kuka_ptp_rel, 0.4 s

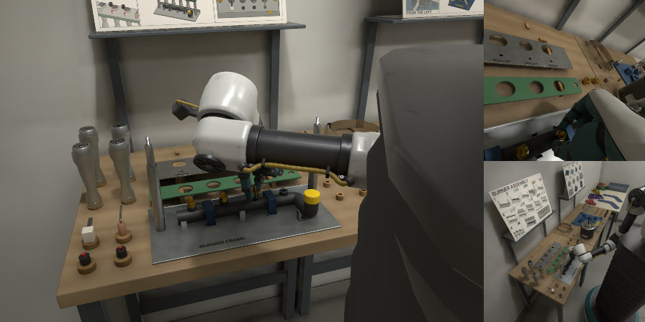R joints -3 4 94 -32 -98 100, 319 -362 57, 0 0 -100, -21 -98 0, 8, tips 15 30 124, 16 61 125, 6 44 63, -10 43 56, -22 42 51. Torso joints 462. Base. Camera 162 186 393, 28 -85 -44, -95 -30 -2

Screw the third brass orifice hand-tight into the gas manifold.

PTP_REL {A1 -13.86, A2 8.58, A3 11.87, A4 13.81, A5 27.18, A6 -35.51}
GRIP(7.5)
SET_index({index_x -0.9, index_y 2.1, index_z 0.0})
SET_middle({middle_x 0.1, middle_y -1.1, middle_z 6.2})
SET_ring({ring_x 0.1, ring_y -1.2, ring_z 4.0})
SET_little({little_x -0.3, little_y -1.0, little_z 3.1})
